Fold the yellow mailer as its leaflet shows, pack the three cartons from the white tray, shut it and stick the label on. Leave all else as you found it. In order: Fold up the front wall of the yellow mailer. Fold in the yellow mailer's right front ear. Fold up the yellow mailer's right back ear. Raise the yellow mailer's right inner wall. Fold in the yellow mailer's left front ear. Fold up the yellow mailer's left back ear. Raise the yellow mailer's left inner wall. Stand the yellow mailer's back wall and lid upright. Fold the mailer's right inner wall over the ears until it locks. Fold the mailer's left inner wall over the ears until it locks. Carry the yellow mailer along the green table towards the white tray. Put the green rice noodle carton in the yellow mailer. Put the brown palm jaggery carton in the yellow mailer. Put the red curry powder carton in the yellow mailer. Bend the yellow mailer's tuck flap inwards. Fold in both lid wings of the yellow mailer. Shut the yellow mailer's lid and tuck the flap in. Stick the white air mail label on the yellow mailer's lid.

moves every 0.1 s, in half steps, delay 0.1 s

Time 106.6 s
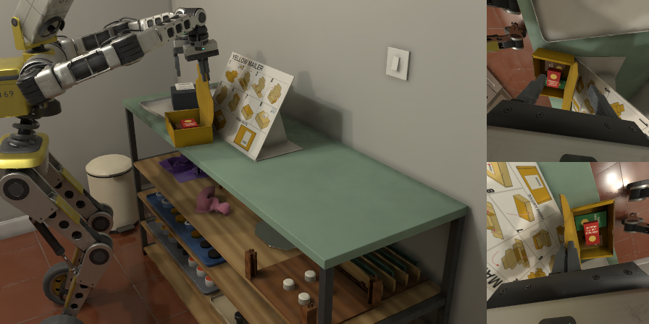C524 R463634717515599504405515472002e410593663 L447642762508596472596500528080e377607804

R495514494513498458500 L523534498500498500497
R495516494516500450500 L512532492500500500497
R490516494516500446500 L505532491500500500497
R490518494515500444500e484488439 L503524492502500499497
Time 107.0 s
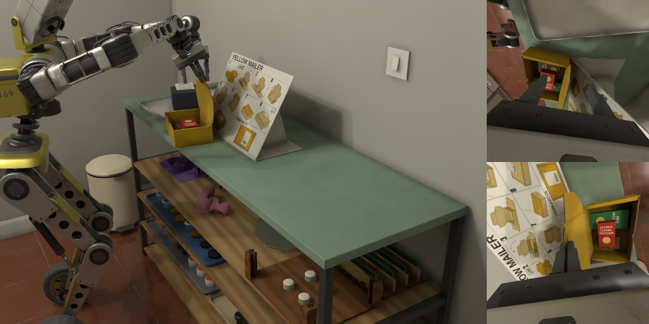C524 R461635717547587514416549475002e409590644 L451649762508596472596501529074e380610801

R493520495516498441500e487494453 L503512496502500499497
R492520493517498439500 L501504497500500500497
R493520495517498439500e505522487 L502502499500500500497
R494520496517500439500e512526507 L500500500500500500497
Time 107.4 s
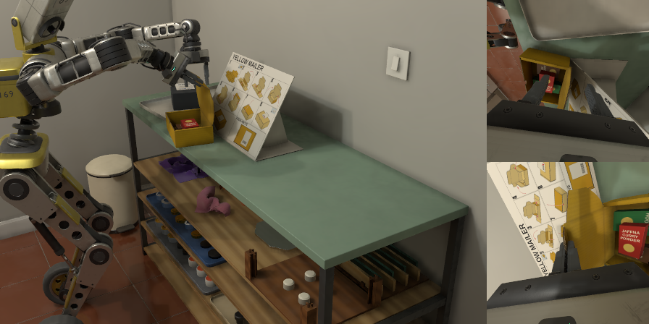C524 R459637716581553524449585485002e407589633 L451651761508596472596500529068e380612801

R496516500513498458500e511518513 L500500500500500500497
R500506500499498503500e495484504 L500500500500500500497
R507496501487500542532e484464494 L500500500500500500497
R510492502482500560500e489482492 L501500502500500500497
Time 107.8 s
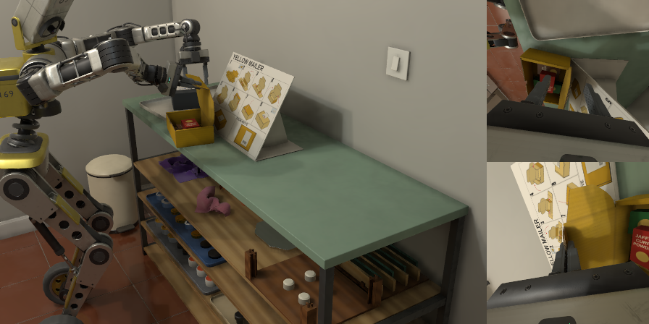C524 R459638715588539526463592489007e408591634 L451651761509596472596500529062e380611801

R511484504480500565500e503506501 L503500501500500500497
R512486488480500565500e509514509 L502500499500500500497
R517492461482498560500e506512504 L500500500500500500497
R523498438490496558510 L500502500500500500497
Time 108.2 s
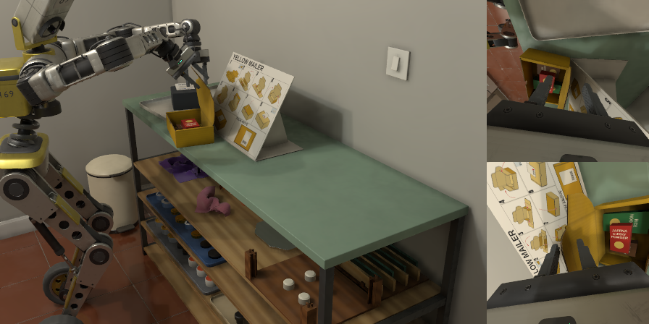C524 R462635714560578517425563478034e407590635 L451651761509596472596500529056e380612801

R528504429502492564500 L499500498500500500497
R528512433510490568500 L500500500500500500497
R521530461513492560500 L500500500498500501497
R515550490513494549500 L500500500498500501497
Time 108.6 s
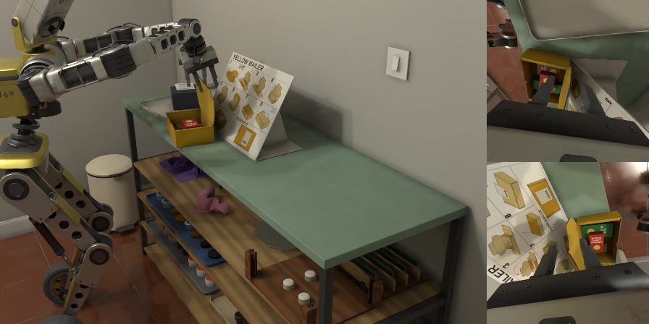C524 R468636699516596522406522474044e409595635 L451651761509596472596500529050e380612801

R512558506509494542500 L500500500500500500497
R505556511505496524500 L500500500500500500497
R500550513 L500500500500500500497
R499530507
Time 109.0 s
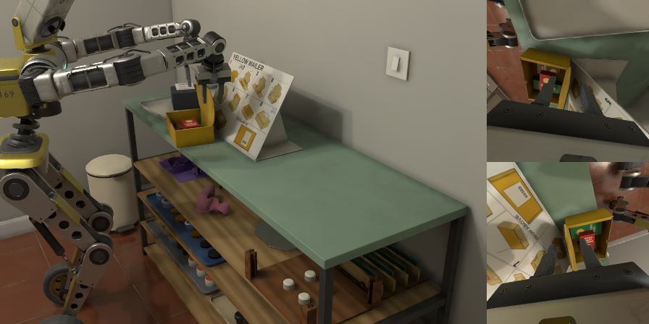C524 R469647701491596528404500471044e414604646 L451651761508596472596500529046e380612801

hold
hold
R502500499500500500500
hold
R500500500
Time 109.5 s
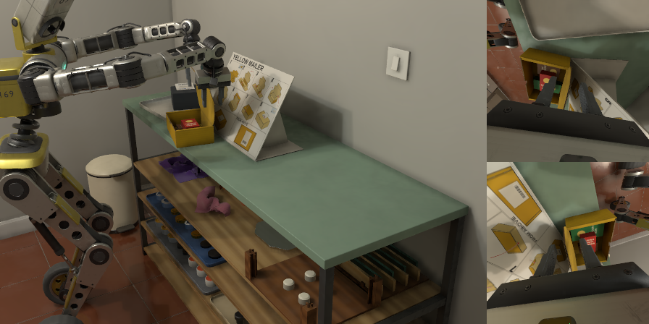C524 R469651702492596528404500471044e414606646 L451651761508596472596500529044e380612801

R500500500500500500460 L500500500500500500460
R504500498500502500460 L504500500500502500460
R508500498499504503460 L509500500501500502467
R504500498499512503485 L505500497501490502500
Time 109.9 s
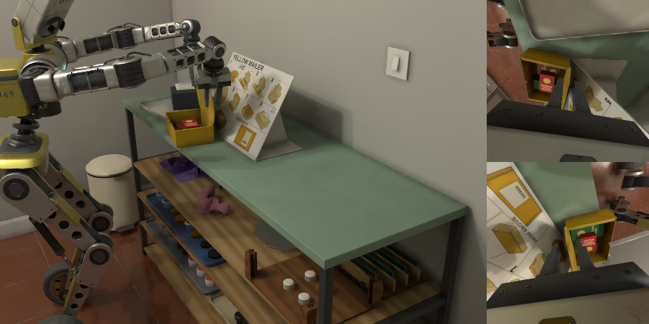C524 R469651701492596528404500471015e414606647 L451651761508596472596500529003e380612800

R495500498500524500500 L496502497500474500500
R484500499500552496500 L487502491501448497500
R476500500502578495500e482478420 L481502487502422495500
R471502505505590496500e479466433 L480502481500410496500e474482530
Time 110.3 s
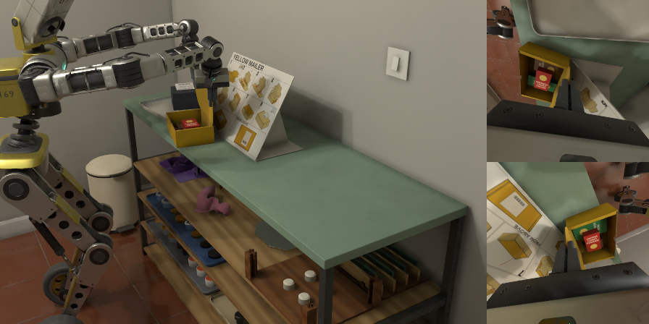C524 R468651701498596529400500493002e413605641 L451651760514596475588500548002e378611803

R471502509505594496500 L481502478498406496500
R473502513505594497500 L484502476498404496500
R475502517505594497500 L488502475497404495500
R479502521505594497500 L493502472497404495500
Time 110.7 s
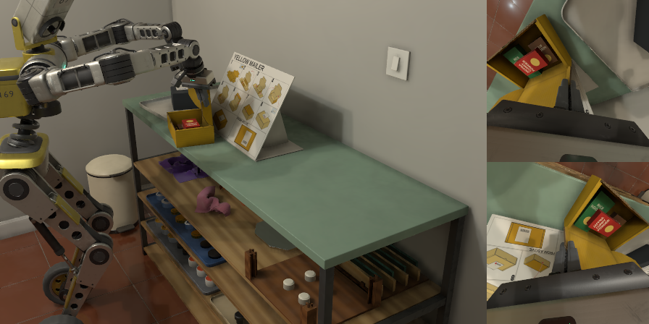C524 R462651702521595525419503558002e409598630 L446651756531595490536497593002e375607807

R483502524508596498500 L498502472496402495500
R480508518512580488500e497468530 L495506476497420484500
R473516504516544468500 L481516483503456465500
R465524492516514455500 L467524487511486453500
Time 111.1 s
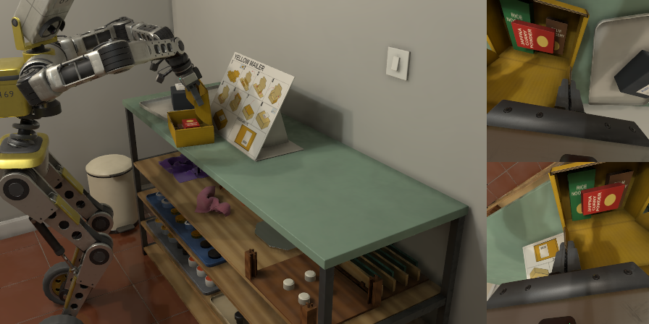C524 R458652706538592511473500596002e408591635 L445652750538592512469500595002e379604800

R464530489515502453500 L463528491515500453500
R466532490512496456500 L465530492517504456500
R470536488509494458500 L469532495516506459500
R472536489508494461500 L473534495515506462500
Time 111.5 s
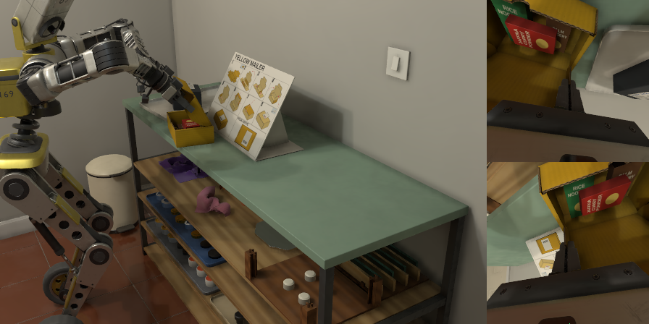C524 R451657704569570518477497597002e406591628 L438658748567571522466503594002e378606803

R478536491505494464500e515548499 L479532497516506468500e516524481
R486530493503494474500e512538506 L486526498513504476520e515518480
R492518497502498490500e506518504 L495514498506502490500
hold
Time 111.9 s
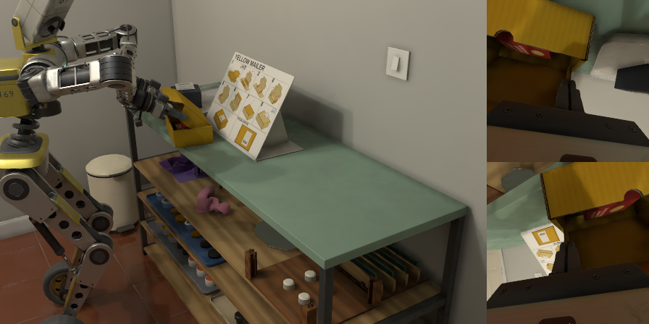C524 R446663703585547525472500596002e409601627 L433664747585547525472501596002e380612800

hold
hold
hold
hold
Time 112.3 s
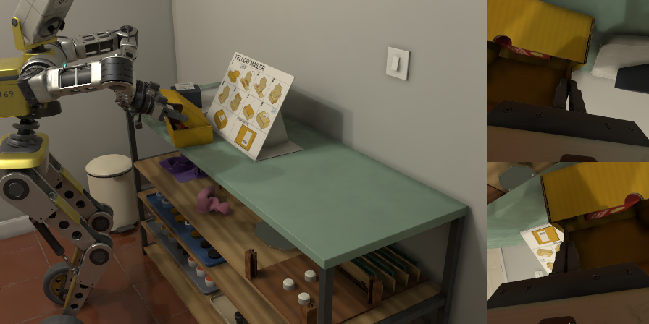C524 R446664703585545525472500596002e409601628 L432664747585546525472500596021e381612799

hold
L485494496502504504500
L455484488504510509500
L437470499509526520500
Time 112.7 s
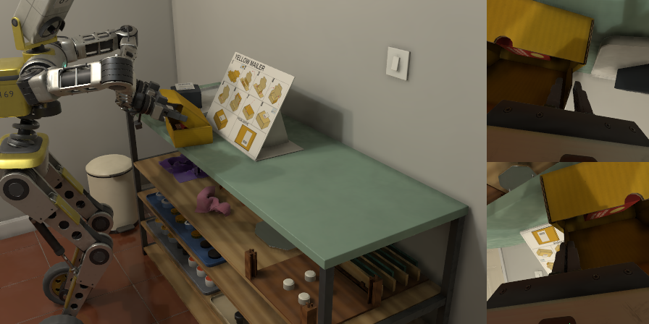C524 R446664703585545525472500596002e409601628 L431664746585548524473499596022e380611800

L445460529516548539500
L459450540521562548500
L482440518519562549500
L501436493518560547500
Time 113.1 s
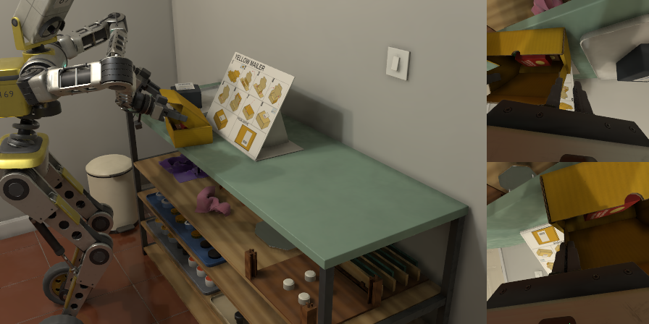C524 R446664703585546525472500596002e409601627 L420656750575566505506485599022e365599815

L516442473520562546522
L529456449521566550500
L534472428523568553500
L532496423521570554500
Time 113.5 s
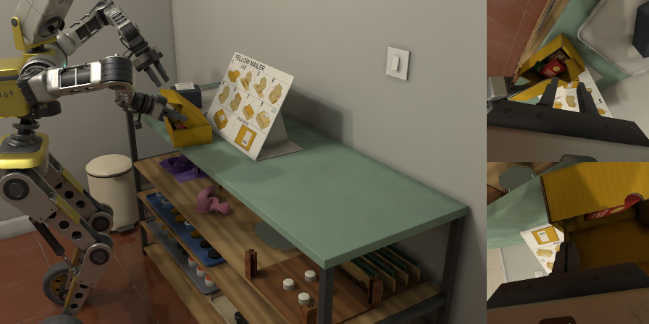C524 R446664703585546525472500596002e409601628 L423643745545589489555482582044e362588813

L529512426521568552500
L522528434518562547500
R501508497499500503520 L517540443516554539500
L510532466511534523500
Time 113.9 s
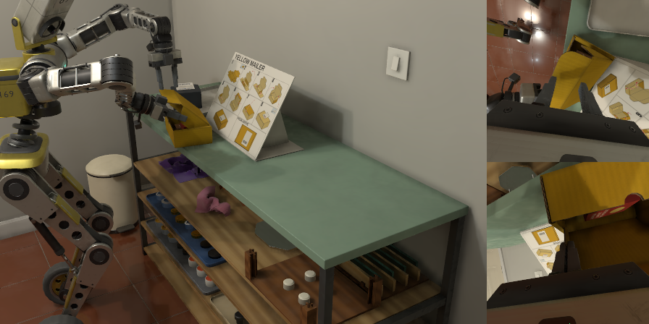C524 R446664703585546525472500596002e409601628 L428644730506599490588499547044e381591788

L506514488
L501504502500502500500
R500498500499500503500
R478490491500498513500
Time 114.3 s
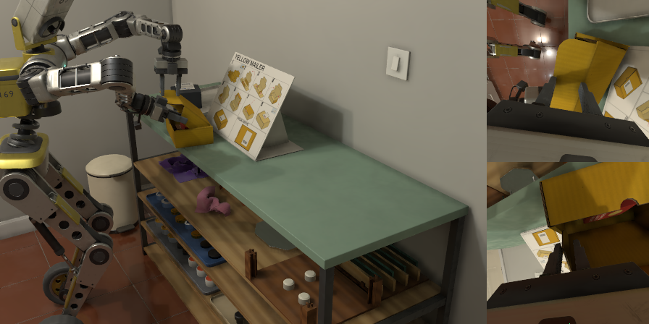C524 R445665702585547525472500596022e409602627 L430649724490599497595511528044e386595778

R448480479500496524500
R458480458500492538500e450476415
R492486442500490551500e431482398
R528492447502490555500e440494416 L503502501
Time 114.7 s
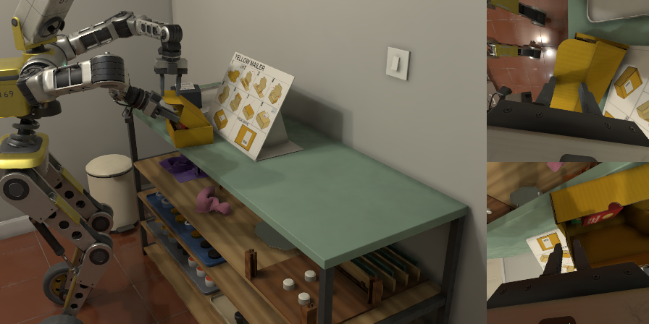C524 R438661697575561528469495595022e403598617 L430649724490599497595511528044e386595778

R560500469504490554500e476512463
R582506490502492550500e513516509
R587510511502492546500
R584510528503492543518
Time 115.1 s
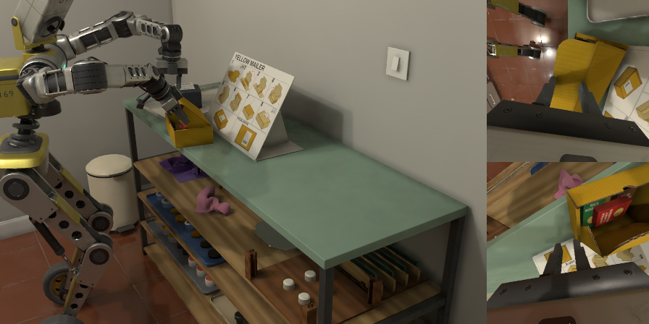C524 R450661690543584533468480593022e397598607 L430649724490599497595511528044e386595778

R573514547502492537500
R562518561501494530500
R552524572502494528500
R534532586501496526500
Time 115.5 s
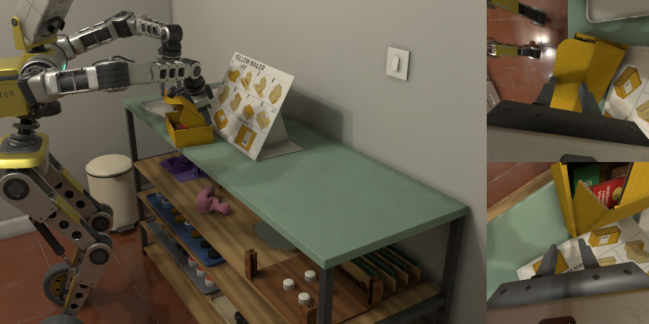C524 R466664699516592536470469590040e409603626 L430649724490599497595511528044e386595778

R512540594500496522500
R489544592500498518500
R473544582501500511500 L501504502502500495500
R463542571500500504500 L503508501505500482500
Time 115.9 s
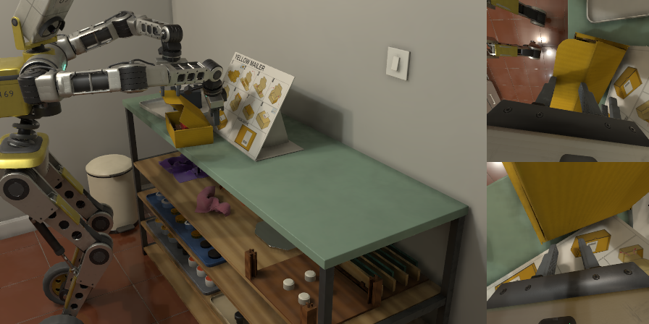C524 R469672719498593538473463589040e415612652 L430649724490599497595511528044e386595778

R466534554 L504516503509498472500
R481518529 L504528503510498466500
L508536503510500466503
L512538503510500464500e491484504
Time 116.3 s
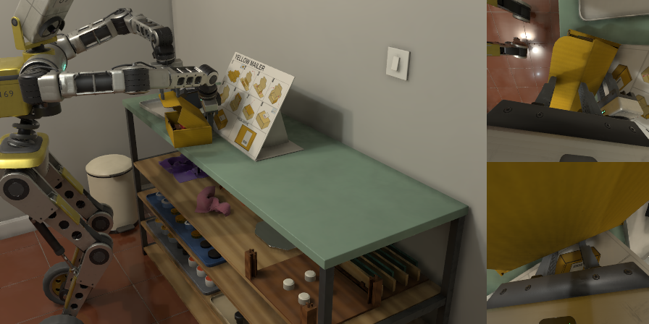C524 R463678731496593537473463589040e415616659 L430652724508600503595492529044e384592781

L519536507511500464500
L521530508511500464500
R499502498 L527524509510500464500
L527520509510500466503
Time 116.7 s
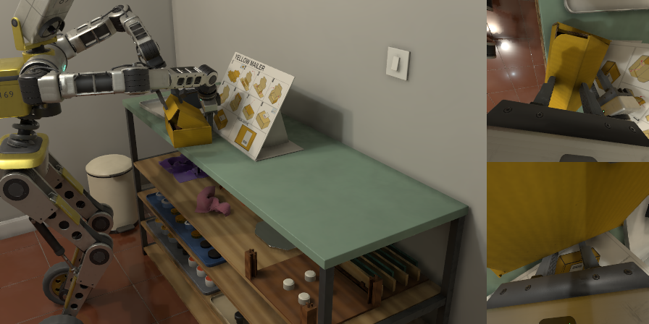C524 R462678731496593538473463589040e415616659 L433659725530595509591468527047e383589781

L521516508508500479500
L511516504498500505497
L503520501491500528495
L497522499489500536500
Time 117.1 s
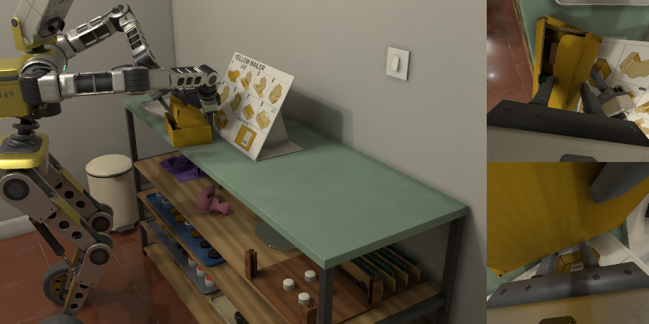C524 R462678731496593538473463589040e415616659 L437663726544589513585454525051e383589780

L485526496489500536522
L467526491490498534500
L459526489491498531500
L469528491491500527500
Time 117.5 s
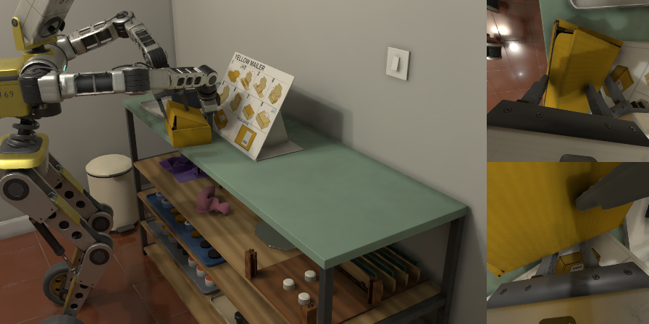C524 R462679731496593537473463589040e415616659 L434667725521598506594478528074e385596781

L482528495492502521500
L490526498495500518500
L495520498496500515500
L496512497
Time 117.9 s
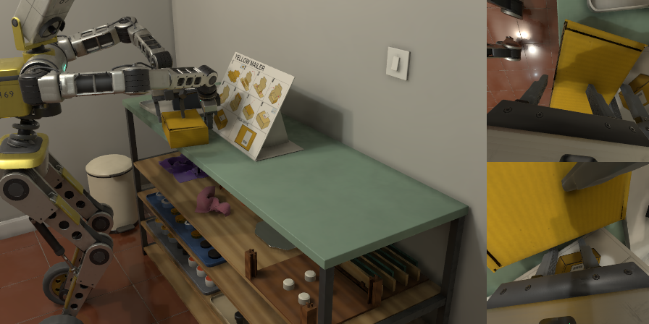C524 R462679731496593538474463589040e415616659 L430672724506600502596494528074e387601781

hold
hold
L504510500
L511510504
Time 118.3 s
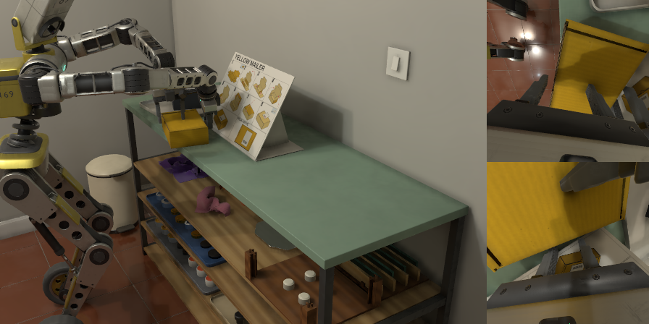C524 R462679731496593538474463589040e415616659 L430673724503600501596497529073e387602781

L515512504
L513510505
L508504503
L501494502
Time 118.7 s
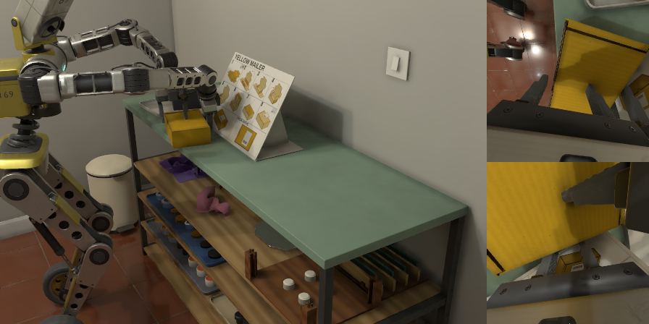C524 R462679730496593538474463589040e415616659 L432673725503600501596497528073e387603780

L501470502
L499446507
L495446536
L492460571e475472554
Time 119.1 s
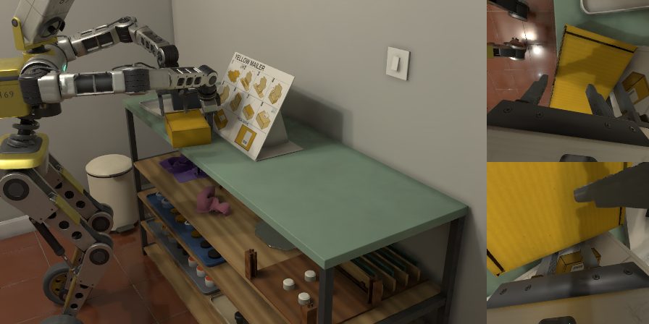C524 R462679730496593538474463589040e415616659 L432665726502600500596498528073e387600781

L492476604
L490488622498494501477
L491496630491470500500
R500496500500500500460 L493498634482446500500
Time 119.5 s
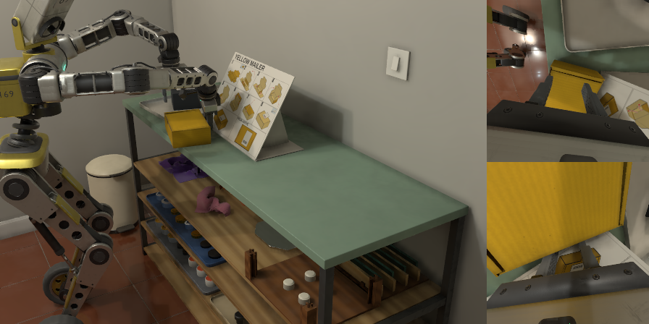C524 R462679730496593538474463589040e415616659 L430661750502600499594498533050e379596797

R506480499 L495498633479434501500
R512460497502498499500 L497498632478432506500e429518574
R512452492501482493500 L501494632477432509500e438516556
R511454481502462486500 L504490633476432509500e447516543
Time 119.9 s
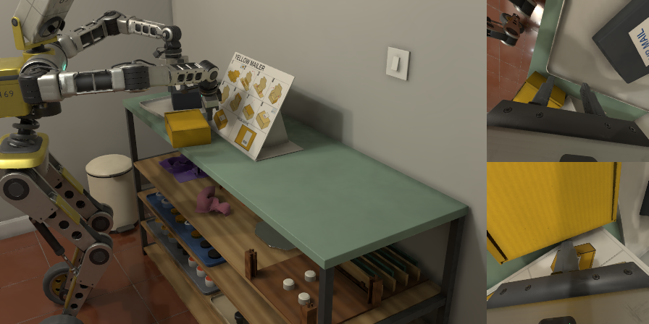C524 R464674730496592538473462589000e415614659 L429660776504599486572507569050e363600817

R504464471503440479500 L503486632475432512500e459514531
R499472461504422471500 L505480631476434516500
R495478453504414467500 L502480630477436517500
R495484452507414468500 L499484623476440520500
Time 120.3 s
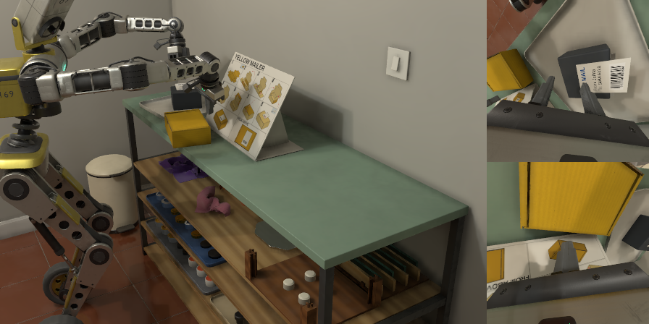C524 R464665723494592538427470562000e415611654 L430656808506595468521530593050e355603824

R493486452505416469500 L497496606480450518500
R493486452505416469500 L498510583485460514500
R493484452505416469500e494490459 L498510547491476509500
R494486454504420471500e494494465 L501504515
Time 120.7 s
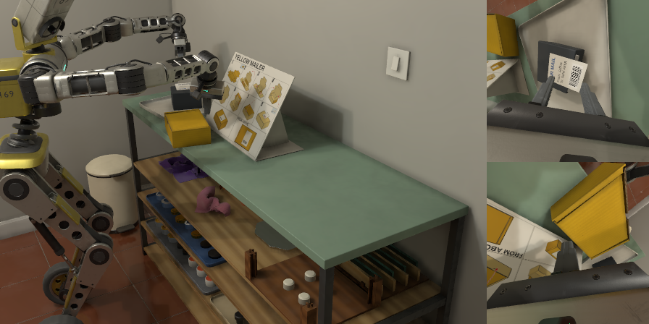C524 R463662712493592538400491503000e414611644 L429656830508590457484544588050e359608822

R497490470502446481500e493498477
R497498488501480493500
hold
R501500502500500500500
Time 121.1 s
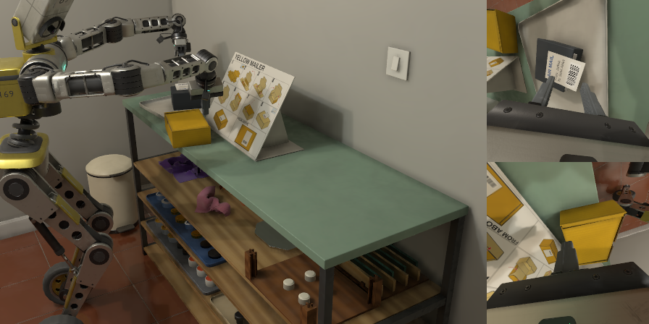C524 R462660707492593537404503472000e413610638 L430656830508590457482544588050e361608820

L500500500
hold
L500504500
L498528501
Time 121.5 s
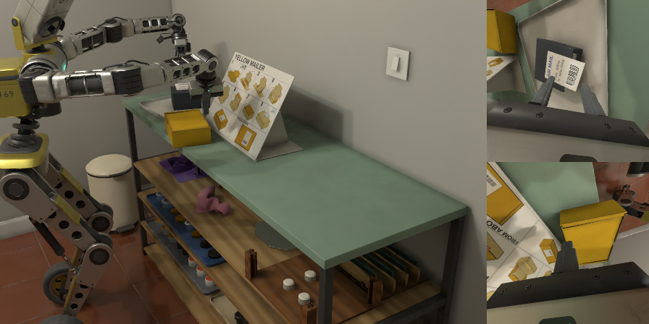C524 R462660707492593537404503472000e413610639 L429656830508590457482544588050e361608821

L499556503
L501560502
L501548497
L501528488
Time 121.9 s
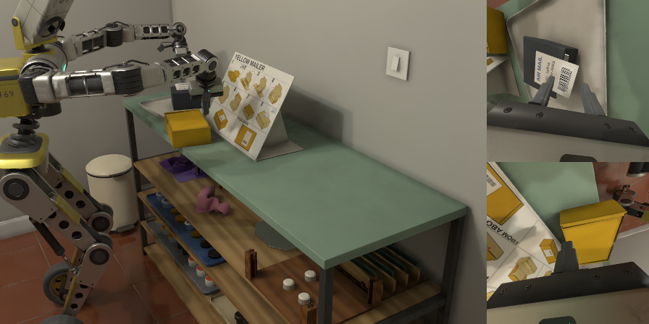C524 R462660707492593537404503472000e413610639 L429667830508590457482544588050e361613821

L502510481
L505500478
L506498480
L505492487
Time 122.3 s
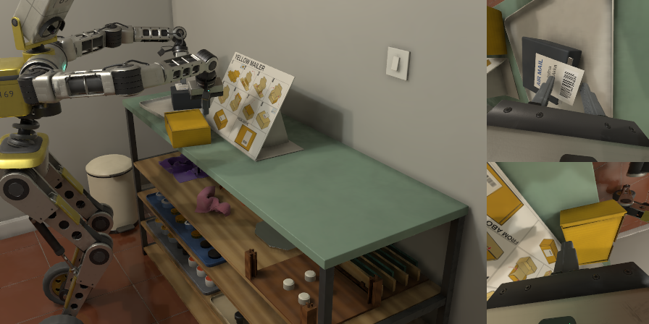C524 R462660707492593537404503472000e413610639 L430669827508590457482544588050e359614822

L502484495500500500495
L500480500
L498482501500500500485
L499486503
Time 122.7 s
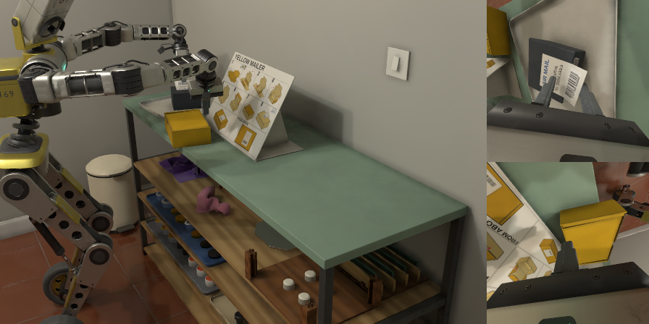C524 R462660707492593537404503472000e413610639 L430666826509590457482543588033e359612822

L500490500500500500482
L498496505500500500500
L497502508500500500487
L498504505
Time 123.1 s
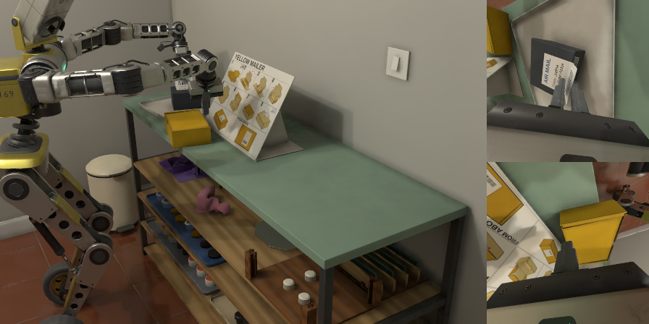C524 R462660707492593537404503472000e413610639 L430664826509590457482544588001e359611822

L500504504
hold
hold
L499502503
L499498503
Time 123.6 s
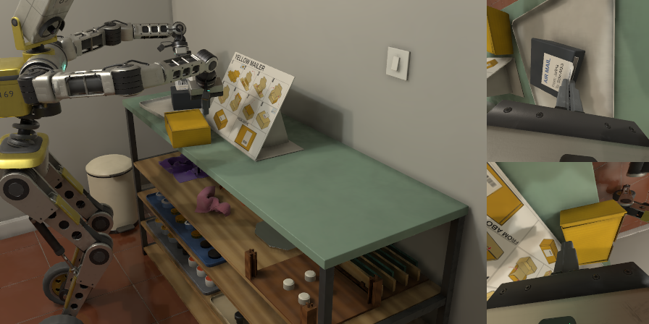C524 R462660707492593537404503472000e413610639 L430664826509590456483544588000e359612822

L500484496
L502466486
L504452476
L506442475
